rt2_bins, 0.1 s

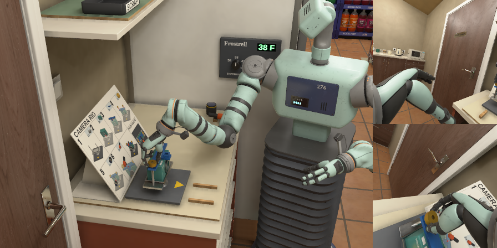R 580 -393 160, 0 0 -100, 75 -66 0, 13, tips 6 22 105, 18 57 105, 5 38 60. L 434 88 183, 26 -86 -45, -95 -16 -25, 81, tips 13 10 103, 18 -89 104, 3 -89 105. Base. Camera 1554 294 952, -76 -43 -48, -49 87 -1

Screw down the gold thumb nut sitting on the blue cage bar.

0 128 128 128 128 128 128 255 130 129 128 128 128 128 128 128 128 128 128 128 128 128 128 0 128 128 128 128 128 128 128 128 128 128 128 128
